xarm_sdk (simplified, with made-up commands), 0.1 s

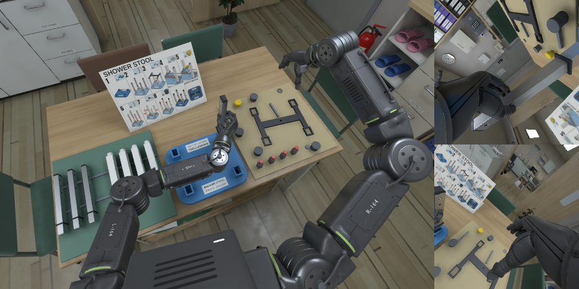R 595 -401 1149, 0 0 -100, 99 16 0, 81, tips 13 -10 103, 18 89 104, 3 90 105, -11 90 102, -24 88 86. L 610 -184 977, 99 17 -2, -17 99 -1, 15, tips 12 -26 104, 19 -53 105, 5 -53 105, -8 -35 47, -18 -35 42. Base. Camera 130 -31 1683, 45 -13 -88, -24 -97 2
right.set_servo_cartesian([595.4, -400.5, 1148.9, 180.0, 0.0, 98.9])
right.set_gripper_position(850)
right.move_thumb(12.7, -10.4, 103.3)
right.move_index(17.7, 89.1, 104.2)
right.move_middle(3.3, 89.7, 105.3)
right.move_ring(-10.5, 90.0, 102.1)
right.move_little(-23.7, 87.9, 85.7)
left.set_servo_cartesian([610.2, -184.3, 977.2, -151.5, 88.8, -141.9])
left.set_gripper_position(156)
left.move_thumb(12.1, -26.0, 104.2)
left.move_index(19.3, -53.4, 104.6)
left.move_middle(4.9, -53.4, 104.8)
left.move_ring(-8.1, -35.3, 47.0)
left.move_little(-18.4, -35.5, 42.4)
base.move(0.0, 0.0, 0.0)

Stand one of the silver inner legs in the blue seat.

right.set_servo_cartesian([595.4, -400.6, 1149.0, 180.0, 0.0, 98.9])
right.move_thumb(12.5, -10.3, 103.3)
right.move_index(17.8, 89.0, 104.3)
right.move_middle(3.3, 89.6, 105.3)
right.move_ring(-10.6, 89.9, 102.2)
right.move_little(-23.7, 87.8, 85.8)
left.set_servo_cartesian([609.4, -185.3, 959.8, -148.7, 86.7, -138.6])
left.set_gripper_position(3)
left.move_thumb(13.3, -43.1, 98.7)
left.move_index(18.0, -44.4, 101.8)
left.move_middle(4.7, -44.3, 101.0)
left.move_ring(-8.2, -35.5, 46.8)
left.move_little(-18.1, -35.5, 42.4)
base.move(0.1, -0.1, 0.0)
